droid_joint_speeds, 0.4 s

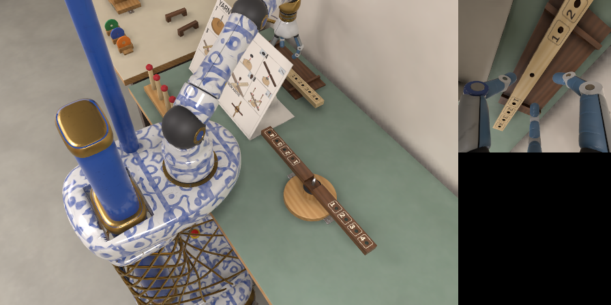R joints -23 58 10 58 -9 66 32, 600 282 89, -1 0 -100, 100 0 -1, 69, tips 0 -42 147, 37 21 146, -36 21 146. Torso joints 585. Base. Camera -178 -639 1103, 29 51 -81, 85 -52 -2

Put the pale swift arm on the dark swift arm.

[-0.01, 0.05, 0.00, -0.02, 0.00, -0.02, 0.00, 0.51, 0.000, 0.000, 0.000, 0.000, 0.000, 0.000, 0.000, 0.000, 0.000, 0.000, 0.000, 0.000, 0.000]
